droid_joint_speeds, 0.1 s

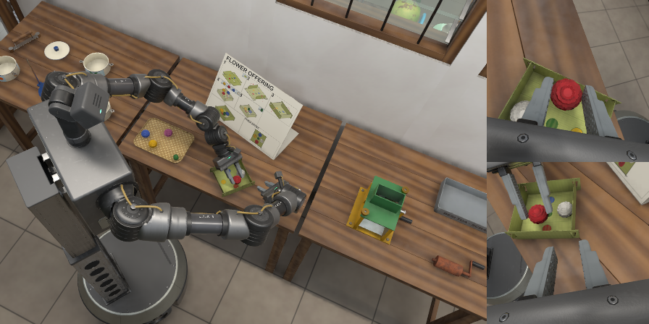R joints 72 30 -106 52 -39 46 -151, 604 -210 117, -6 74 -67, 100 8 0, 28. L joints 60 6 -95 64 -33 2 -126, 544 -101 71, 7 -68 -73, -99 -11 1, 36. Torso joints 873. Base. Camera 24 -808 1768, 30 39 -87, 84 -53 5

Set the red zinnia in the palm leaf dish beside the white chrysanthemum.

[0.00, 0.00, 0.00, 0.00, 0.00, 0.00, 0.00, 0.74, -0.13, -0.14, -0.10, -0.40, 0.14, 0.18, -0.17, 0.68, 0.001, 0.000, 0.000, 0.00]
